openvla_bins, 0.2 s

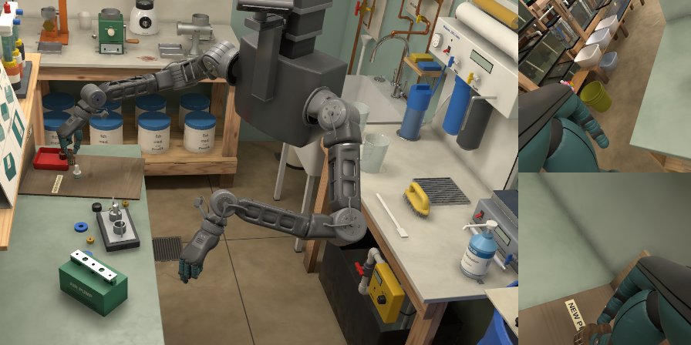R -682 -74 2189, -12 83 55, -75 29 -60, 2, tips 15 34 124, 16 59 125, 6 45 63, -10 43 56. L -188 282 1656, -12 84 54, 54 -40 74, 16, tips 15 -25 124, 15 -69 126, 7 -43 74, -10 -40 66. Base. Camera 1342, 12 -83 -54

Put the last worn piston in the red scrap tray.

105 120 157 127 134 132 0 128 128 128 128 128 128 128 128 128 128 128 128 128 128 128 128 128 128 41 128 128 128 128 128 128 128 128 128 128 128 128 128 128 128
